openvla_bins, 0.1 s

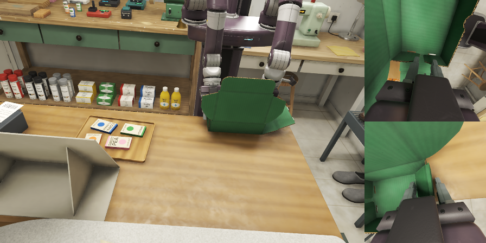R 121 -20 1023, 2 100 8, -100 2 2, 51. L 317 -49 1031, -7 73 68, 3 -68 74, 33. Base. Camera 1473, 7 -78 -62

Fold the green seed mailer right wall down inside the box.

127 130 127 118 122 135 127 128 128 128 128 128 128 94 128 128 128
